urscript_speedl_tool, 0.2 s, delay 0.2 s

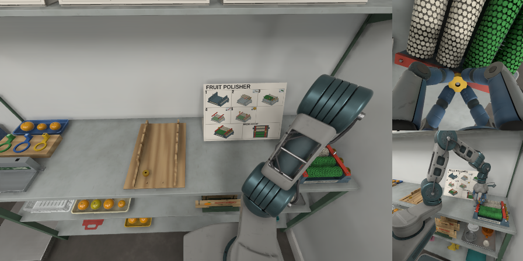R 456 625 449, 0 100 0, -39 0 -92, 22, tips 0 -21 155, 21 0 156, 0 20 155, -19 0 155. Base. Camera 719, 0 73 68, 100 0 0

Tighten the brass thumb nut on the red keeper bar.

speedl(in_tool([0.002, -0.002, 0.000, -0.01, 0.00, -0.09]), a=5)
rq_move(243)
set_thumb([0.000, -0.078, 0.045])
set_index([0.120, 0.005, 0.090])
set_middle([0.000, 0.114, 0.085])
set_ring([-0.109, 0.005, 0.075])
set_base([0.000, 0.000, 0.00])
